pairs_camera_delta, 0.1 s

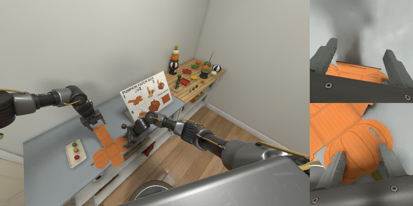R -211 263 716, -65 62 43, -23 -71 67, 54. L -390 157 708, 0 69 73, 77 -46 43, 75. Base. Camera 717, 0 -69 -72

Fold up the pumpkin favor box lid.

R: position x=+0 y=+2 z=+2 rotation rx=+0.1 ry=+0.2 rz=-0.2 | L: position x=+0 y=+0 z=+0 grip=-3 | base forward=+0 left=+0 turn_left=+0.0
